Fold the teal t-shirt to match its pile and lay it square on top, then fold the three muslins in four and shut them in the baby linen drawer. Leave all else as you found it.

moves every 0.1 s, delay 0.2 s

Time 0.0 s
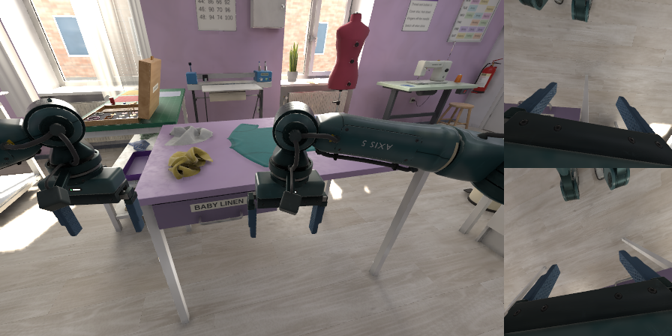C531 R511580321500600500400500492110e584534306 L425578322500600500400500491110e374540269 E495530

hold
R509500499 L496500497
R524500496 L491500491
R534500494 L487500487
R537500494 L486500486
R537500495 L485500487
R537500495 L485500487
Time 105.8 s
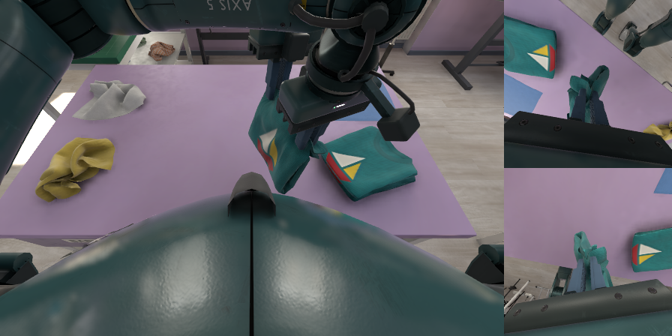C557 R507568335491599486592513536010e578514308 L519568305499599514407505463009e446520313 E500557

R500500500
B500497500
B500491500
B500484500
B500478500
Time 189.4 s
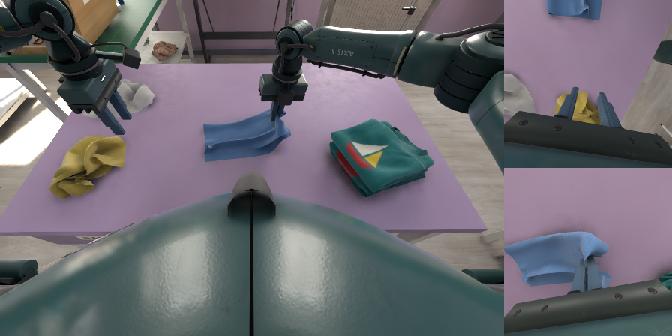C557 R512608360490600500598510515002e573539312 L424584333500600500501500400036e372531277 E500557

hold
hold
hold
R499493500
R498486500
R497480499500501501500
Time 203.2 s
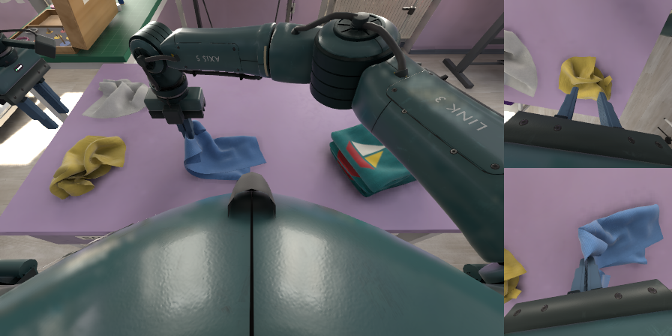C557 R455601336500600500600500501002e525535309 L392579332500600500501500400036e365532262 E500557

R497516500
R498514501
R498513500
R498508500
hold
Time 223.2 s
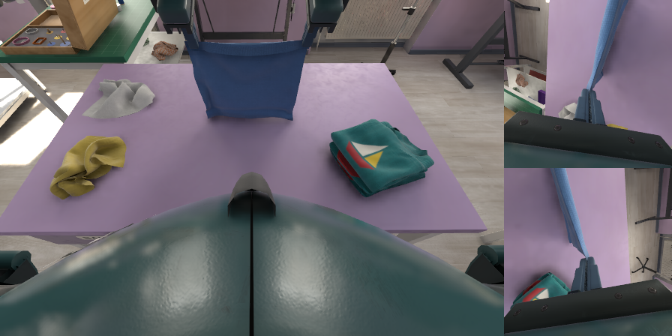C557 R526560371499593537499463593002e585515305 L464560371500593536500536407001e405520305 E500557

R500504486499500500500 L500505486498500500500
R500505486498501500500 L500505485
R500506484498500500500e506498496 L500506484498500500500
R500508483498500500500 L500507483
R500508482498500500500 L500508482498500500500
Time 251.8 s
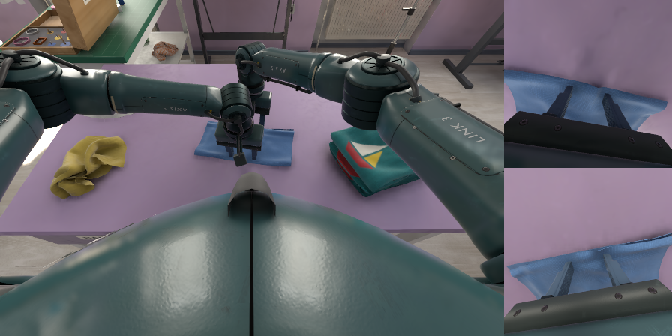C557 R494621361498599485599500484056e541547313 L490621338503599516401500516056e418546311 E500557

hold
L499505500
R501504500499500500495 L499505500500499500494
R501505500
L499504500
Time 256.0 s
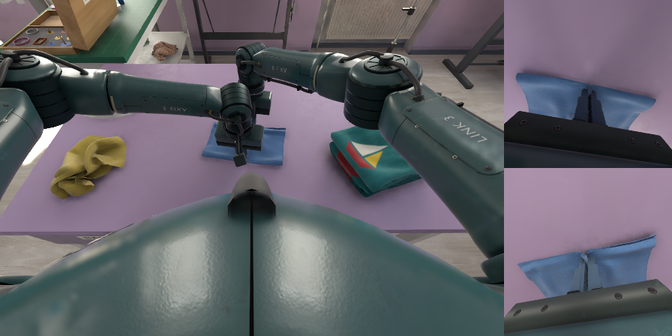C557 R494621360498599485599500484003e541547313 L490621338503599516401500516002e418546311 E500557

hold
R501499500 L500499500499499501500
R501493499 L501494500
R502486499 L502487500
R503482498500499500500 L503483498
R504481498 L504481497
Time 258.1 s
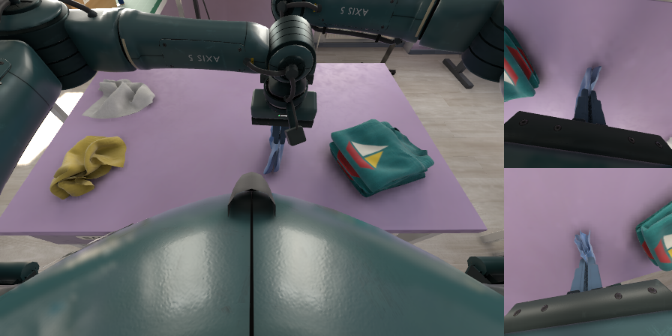C557 R516589348504599484599494490003e573527312 L514589325506599514401505510002e434531314 E500557

R520495488499497494500 L522495488500498495500
R519497489499497494500 L521497489499497495500
R516498490500498495500 L518498490499497494500
R515499491500498495500 L517499491500497494500
R513500492500497495500 L515500491500498495500
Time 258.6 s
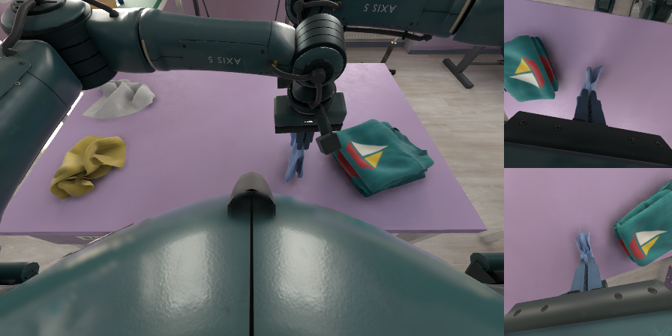C557 R527587341514598483599485495003e580523309 L525587319515598514401514505002e440531314 E500557

R511500493499497494500 L513500493500498495500
R509500494499497494500 L511500495500497494500
R506501496500497495500 L509501496500497495500
R503501498 L505501497500498497500
hold
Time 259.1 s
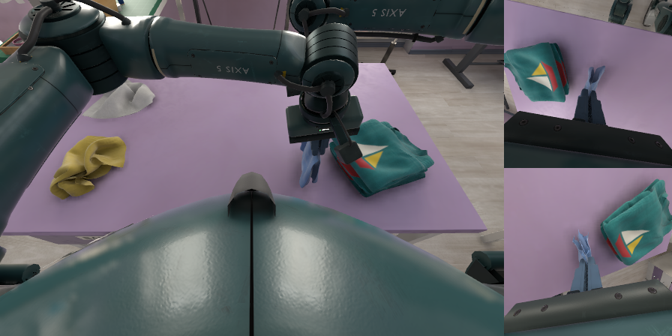C557 R533586337524596484597476500003e583522308 L532586315524596515403524500002e443533314 E500557

hold
hold
hold
hold
hold
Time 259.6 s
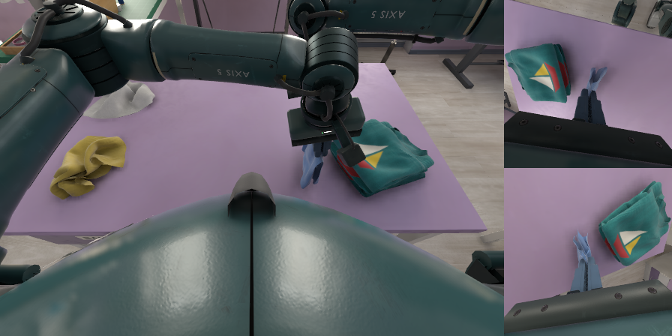C557 R533587337525595484597475501003e583522308 L533587314525596515403526499002e444534314 E500557

R500500500500500499500
hold
hold
hold
hold
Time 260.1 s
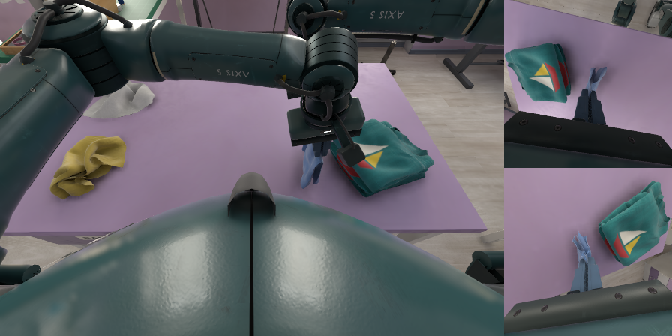C557 R533587337526595484597474501003e582522308 L533587314525596515403526499002e444534314 E500557

hold
hold
hold
hold
hold
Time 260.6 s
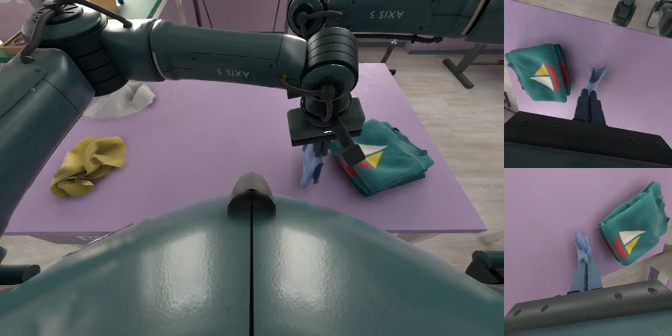C557 R533587337526595484597474501003e582521308 L533587314525596515403526499002e443534314 E500557

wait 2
R501502499500500497500 L501503500501500497500
R501504499500500494500 L501505501501500494500
R500506500500500493500 L500507501501500493500
R499506500501500493500 L500506500500500493500
R499506500501500493500 L499507499500500493500
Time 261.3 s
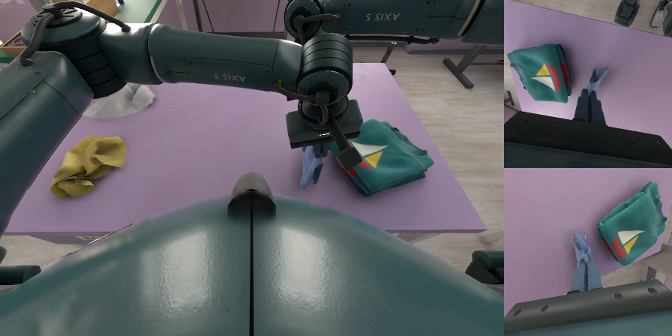C557 R533587337530594484595470501003e581522308 L533588314529594516404529499002e442535314 E500557

R498507500500500493500 L498507500500500493500
R496507500500500493500 L496507500500500493500
R495508500500500493500 L495507500500500493500
R493507500500500493500 L493508500500500494500
R491508500500500494500 L492508500500500494500
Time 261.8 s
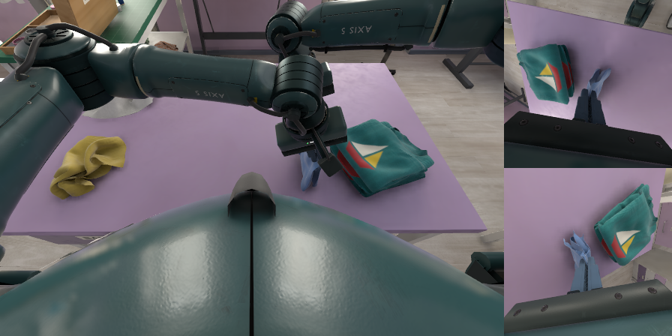C557 R532591337541590485591458501003e574523311 L532591314540590516409541499002e435541314 E500557

R490508500500500494500 L490508500500500494500
R489508500500500495500 L488508500500500495500
R486508500500500497500 L486509499500500497500
R485509500500500498500 L485509499500500498500
R484509500500500498500 L485508500500500498500
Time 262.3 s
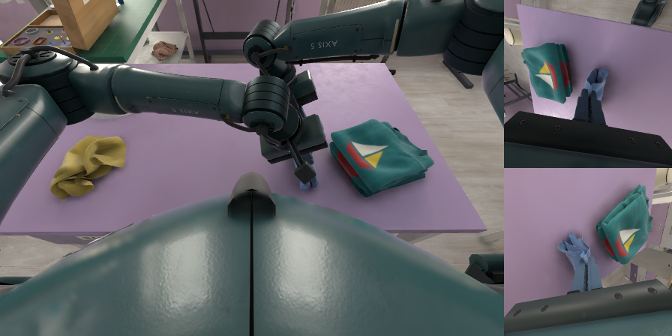C557 R528595337550585485586449501003e564525313 L528595315549586516413550499002e425546312 E500557

R483509500500500498500 L483509500500500498500
R482509499500500498500 L482510500500500498500
R482510500500500498500 L482510499500500498500
R482510500501500497500 L482510500500500498500
R482511500 L482511500500500497500
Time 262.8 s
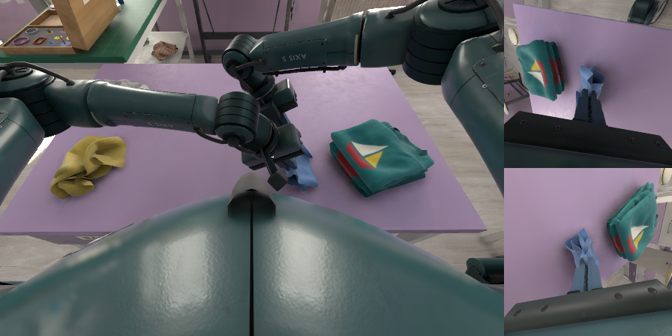C557 R519600337554583484584446501003e554530314 L519600314553583516416554500002e414550308 E500557

R482512500500500498500 L482512500
R484513500 L483512499500500498500
R485513500 L485513500
R486513500 L485514500
R486513500 L487513500
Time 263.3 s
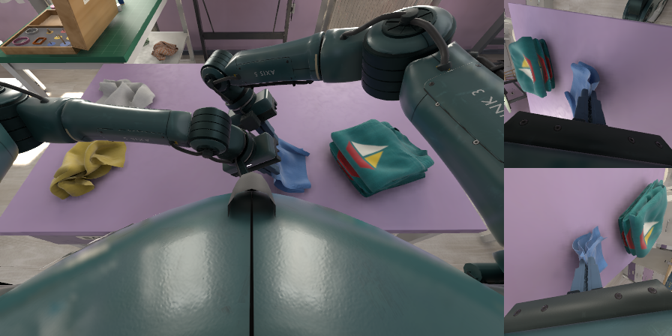C557 R510606337557581484582442501003e542535314 L510606314556581516418557500002e404553303 E500557

R488513500 L488513500
R490513500 L490513500
R491513500 L491512500
R492512500 L492512500
R494511500 L493511500
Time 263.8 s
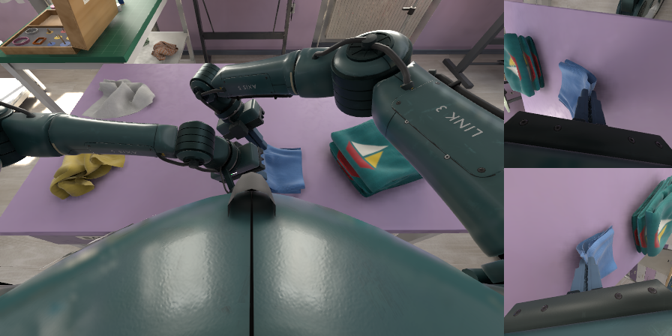C557 R503612337557581484582443500003e534541312 L503613314557581516418557500002e398556299 E500557

R495510500 L494510500
R496509500 L495509500
R497505500
hold
L500500500
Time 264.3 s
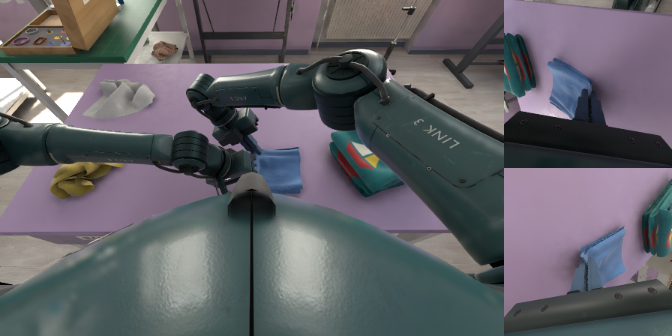C557 R500618337557581484582443500003e529545310 L500618314557581516418557500002e395558296 E500557

R501500500500500499500
hold
R500500500
hold
hold
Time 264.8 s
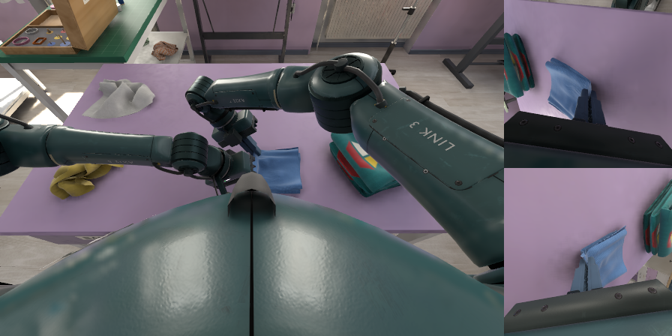C557 R500618337557580485581442500003e528546309 L500619314557581516418557500002e395558296 E500557

hold
R501498500500500500527 L502498500500500500527
R502496500500500501500 L504496500499500501500
R502495501500500502500 L504495500
R501496500500500502500 L501495500500500502500
R497497500500500503500 L497497500500500503500
R493499500500500504500 L493499500500500505500
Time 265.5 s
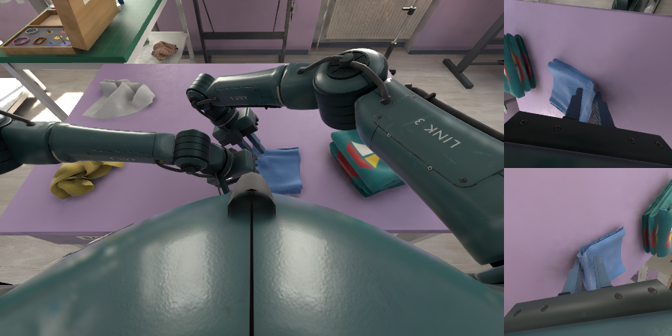C557 R500617337557581485582443500021e530544310 L501618314556581516418557499020e396557297 E500557

R489500500500500506500 L489500500500500506500
R486500500500500507500 L486500499500500507500
R485499500500500507500 L484499500500500507500e498488502
R483499500500500508500 L484499500500500507500
R483497500500500508500 L483497500500500508500
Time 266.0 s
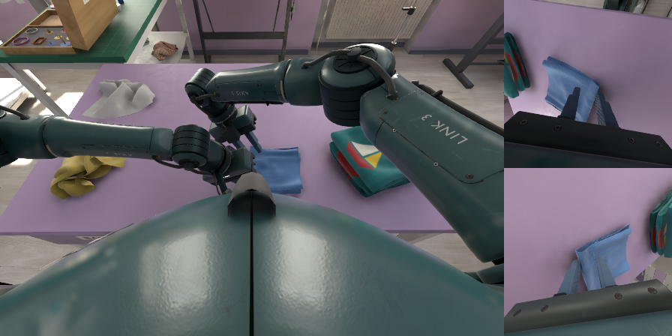C557 R496617337549586485587450500030e531543311 L497617314549586516413549499029e396555298 E500557

R484494500500500509500 L484495499499500509500
R485490500500500511500 L486489500500500511500
R488485500500500512500 L488485500500500512500
R491480500500500512500 L491480500500500512500
R494477501500500511504 L494477500499500511504
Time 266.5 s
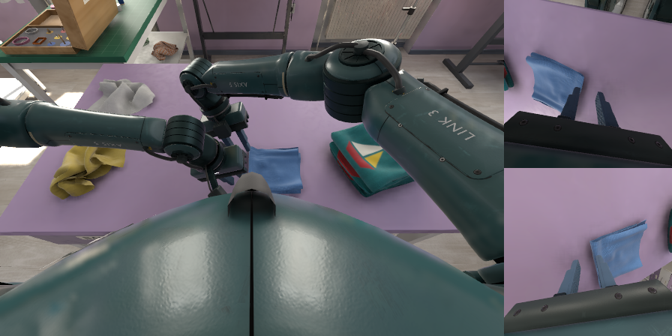C557 R489615337537592485593463500030e532542311 L489615314537592516407537499029e395548299 E500557

R498481502500500507500 L495481499500500507500
R502488503500500503500 L494488499500500503500
R504491504 L492491499
R505490505 L492490501
R507489506 L490489501
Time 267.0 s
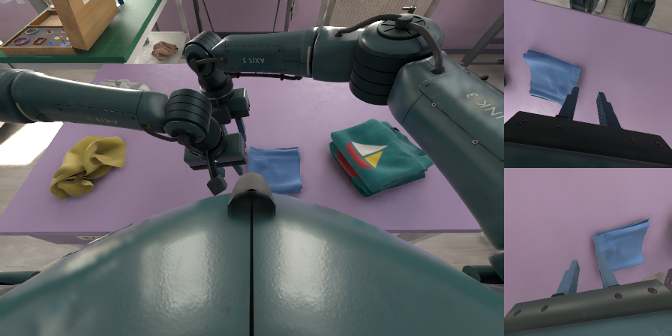C557 R485605337521597485598479501034e540536313 L484605314520597516402521499033e398540303 E500557

R509488506 L489488501
R511486506 L486487501
R512485507500499500500 L485486502
R513485508501497501500 L484484503499497500500
R515485507501493501500 L482484505499493501500
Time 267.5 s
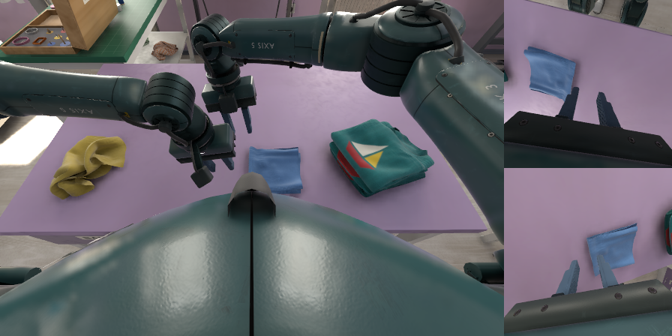C557 R490599340520597485598479501034e544533314 L479599314520597516402521499033e393536299 E500557

R517484507501488502500 L481484507498489501500
R518483507502485503500 L481484508497486501500
R518484507502484504500 L481484509497484501500
R519484506502483504500e524486498 L480484511497483502500
R519485506502483504500 L481485513497484502500e495488494
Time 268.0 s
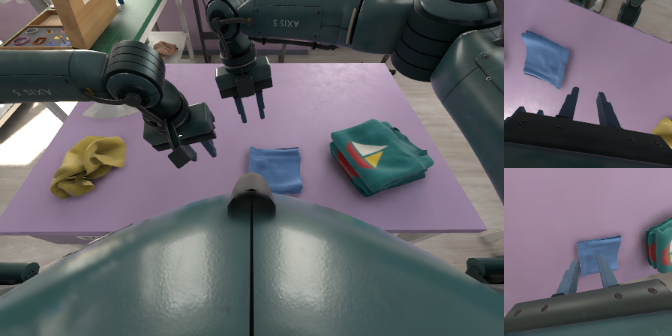C557 R498590344519598490597482515034e553527314 L469590317517597516403520485033e386532293 E500557

R518486505502483503500 L482486515497484502500
R517487504502483503500 L483488517497484501500
R516488504502483504500 L484489518497484501500
R516490504502483504500 L485490519497484502500
R514491503502484504500 L488491520498484502500
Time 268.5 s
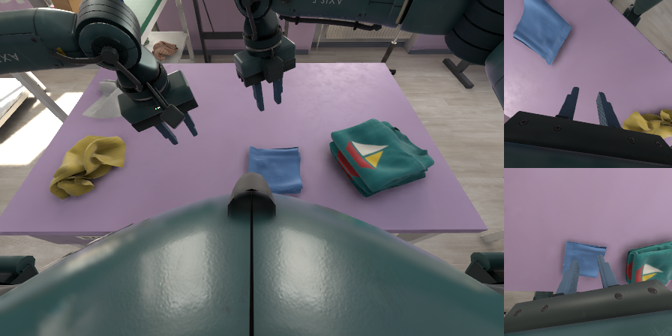C557 R507582347514599499589488544034e565522313 L460583324510598514412515456033e383527290 E500557

R512492502502484504500 L490492520498484501500
R510494501502483504500 L492493520498484501500
R508496500502483503500 L494495520497484502500
R507496500502484503500 L495496519497484502500
R505497500502487503500 L496497518498487501500
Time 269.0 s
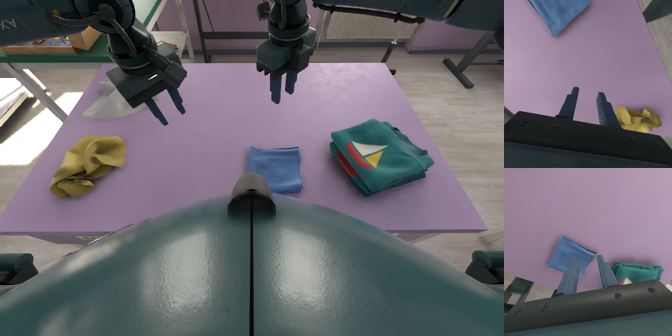C557 R514578348506600506573492568034e577520310 L454578334504599512428511432033e385525292 E500557

R504498499501490502500 L497498516499491501500
R502499499 L499499509499495500500
R501499500500498501500 L500500503500498500500
L500500500
R500500500500500500500
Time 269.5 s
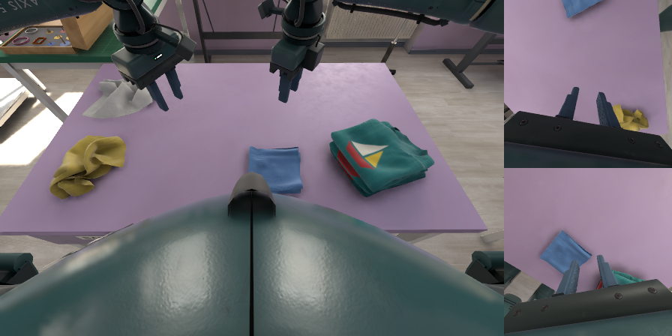C557 R516577348500600509557493582034e582521308 L452577343500600508443507418033e389524295 E500557

hold
B500503500
B500507500
B500513500
B500518500
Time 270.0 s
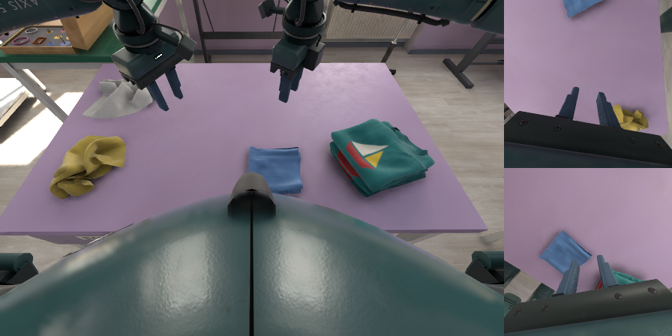C557 R516576348500600509557493582034e583521307 L452576343500600508443507418033e389524295 E500557

B500523500
B500526500
B499530500
B499533500
B499536501
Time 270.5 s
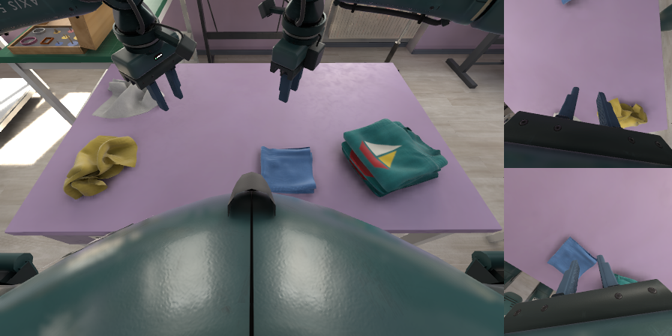C557 R516576348500600509557493582034e583521308 L452576343500600508443507418033e389524295 E500557

B500537501
B500538500
B500538500
B499538500
B499537500
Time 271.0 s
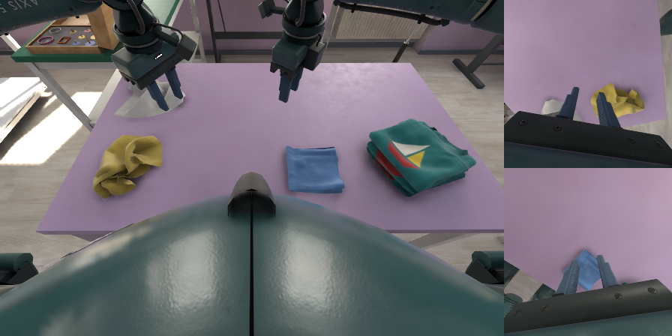C557 R516576348500600509557493582034e583521307 L452577343500600508443507418033e389524295 E500557

B500535500
B500531500
B500527500
B500523500
B500519501
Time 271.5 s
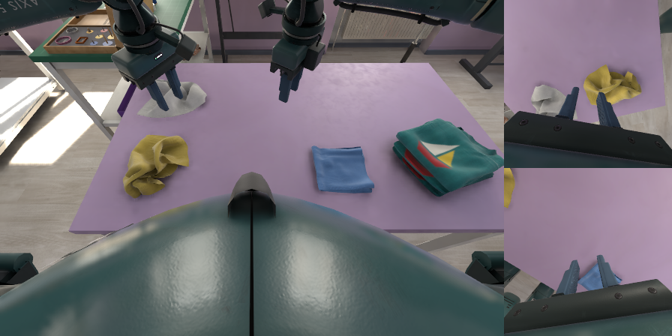C557 R516576348500600509557493582034e583521307 L452577343500600508443507418033e389524295 E500557

B500514501
B500509500
hold
hold
hold
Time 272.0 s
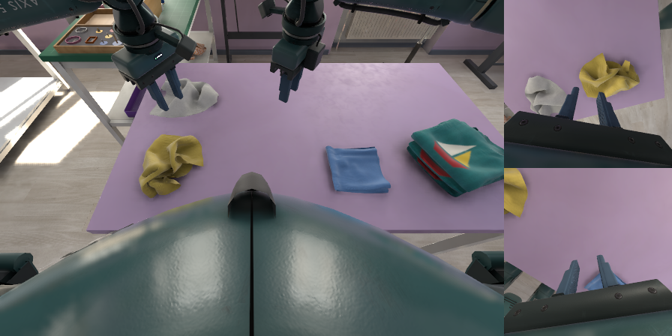C557 R516576348500600509557493582034e583521307 L452577343500600508443507418033e389524295 E500557

R495501498500498500500 L493500500500499499500
R489502496499495500500 L486500500499497498500
R483503495499492499500 L480500500498495497500
R481504495499491499500 L479500500498494496500
R479506494499490500500 L476501500498494496500
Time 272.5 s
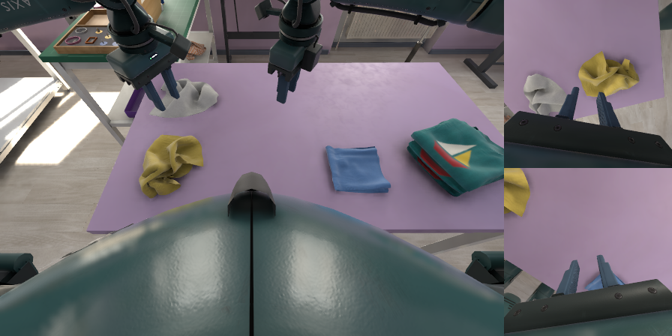C557 R514577347500600508554493584034e581521308 L449576343501600508445507417033e387525294 E500557

R476507493499489500500 L474501500498494496500
R473509492499489500500 L472501500498494496500
R470511492499489499500 L471501500498493496500
R468512492499490499500 L471501500498493496500
R467514492498490499500 L470501500498493496500
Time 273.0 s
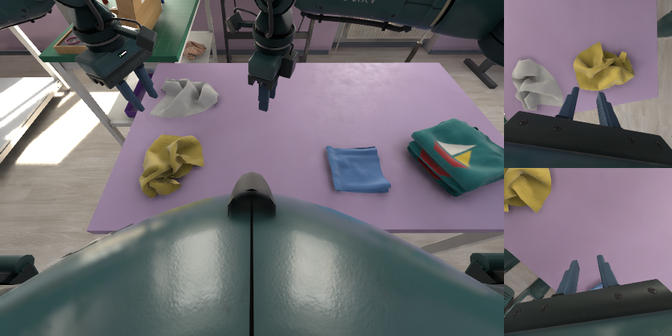C557 R503580344499600506538495592034e572523311 L436577343508600505455508411033e379527286 E500557

R466517492498490500500 L470501500498494496500
R466518492499489500500 L471502500498494496500
R466520492499489500500 L473502500497494496500
R467521493499489500500 L474502500497494496500
R469522494499490500500 L476502500498493496500
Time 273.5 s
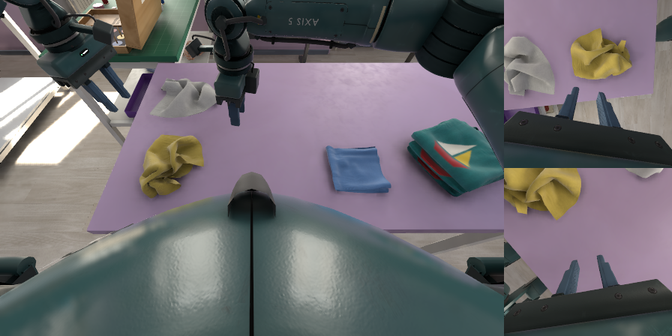C557 R487587340499600503522497598034e557528314 L423577343514599503465508407033e373530277 E500557

R471522494499490500500 L478502500498493496500
R474523494499489500500 L480502500498494496500
R477523495499489499500 L482502500498494496500
R481523497499492499500 L485502500499495497500
R483521498500494500500 L488501500499496498500
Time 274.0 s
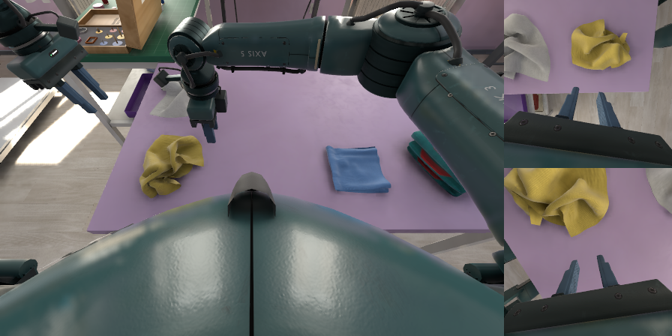C557 R470599336499600501500499600034e541535314 L409578343522597500478505403033e370531272 E500557

R486520498
R489518498 L498500500
R492517499 L500500500500500500500
R494514500
R497508500
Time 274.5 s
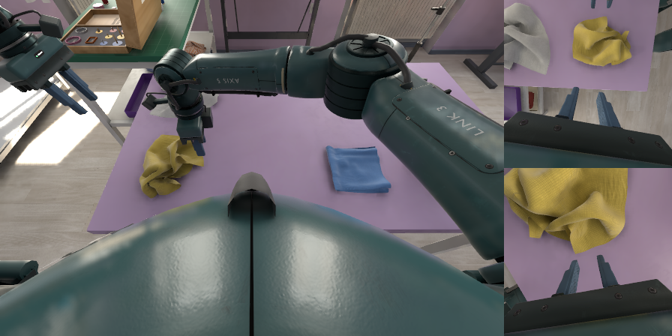C557 R462609335500600500491500600034e531541311 L404579343526597500484504401033e369532270 E500557

R499503500
hold
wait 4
L499500500
hold
hold
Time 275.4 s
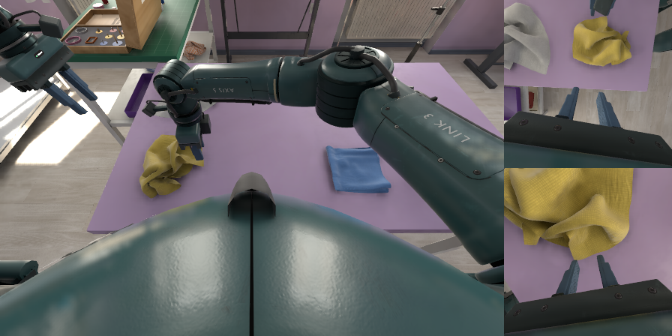C557 R460614335500600500491500600034e529544310 L404579343526597500484504401033e369532270 E500557

hold
R500503499500498500500
R499506499500497500500
R499509498499497500500
R498510498499497500500
R498510498500496500500
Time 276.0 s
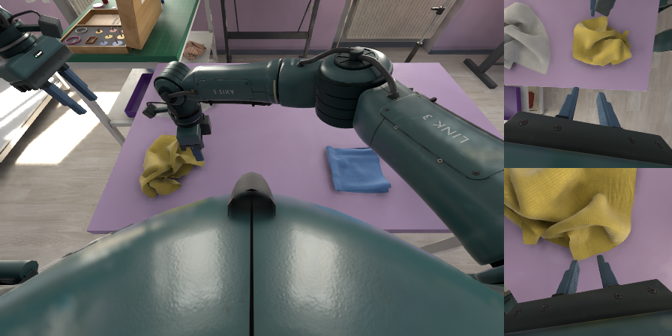C557 R460615334500600500489500599034e529544310 L403579343526597500484504401033e369532270 E500557

R499508499500497500500
R500505499500498500500
hold
R500500500
hold
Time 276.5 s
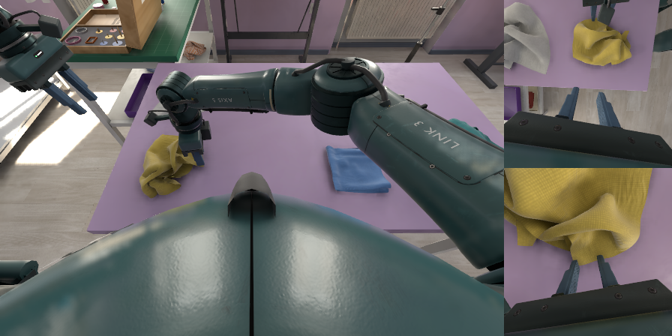C557 R459619334500600499484501599034e528547309 L403579343526597500484504401033e369532270 E500557

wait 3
R500502500
R500503500
R500504500
R500503500
R500503500
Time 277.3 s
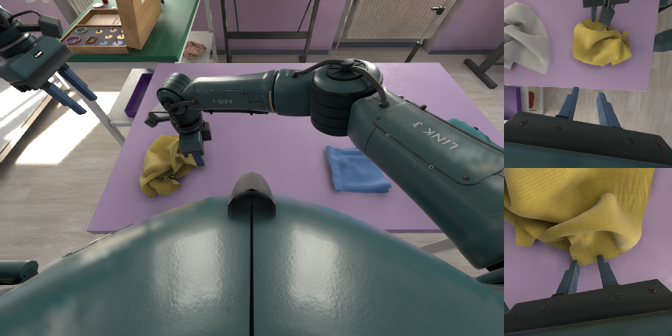C557 R459620334500600500484500599034e528547309 L403579343526597500484504401033e369532270 E500557

R500503500
R500504500
R500504500500500500495
hold
hold
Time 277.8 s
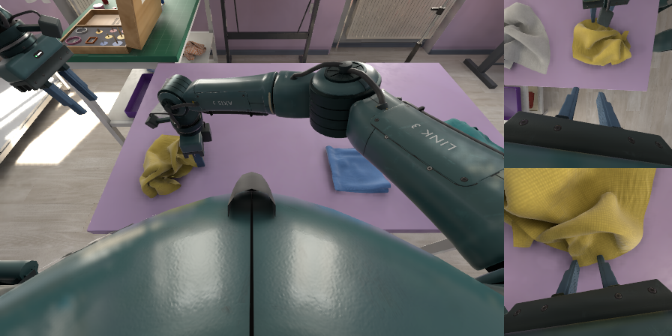C557 R459621334500600500484500599034e527548309 L403579343526597500484505401033e369532270 E500557

R500503500
R500503500500500500494
hold
hold
hold
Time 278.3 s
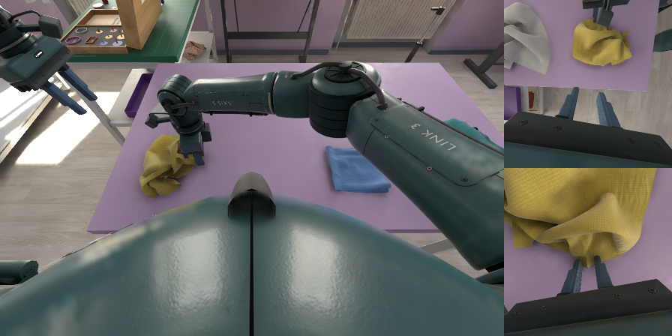C557 R459621334500600499484500599023e527548309 L403579343526597500484504401033e369532270 E500557

R501503500500500500495
hold
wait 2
R501503500500500499495
hold
hold
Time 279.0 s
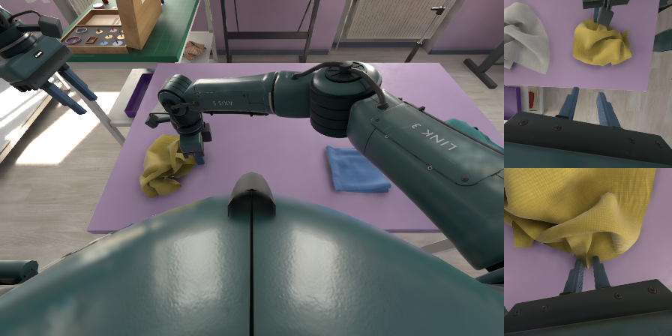C557 R459621334499600500484500599018e528548309 L403579343526597500484504401033e369532270 E500557

hold
R500503500500500500493
R500503500500500500493
hold
R501503500500500500495
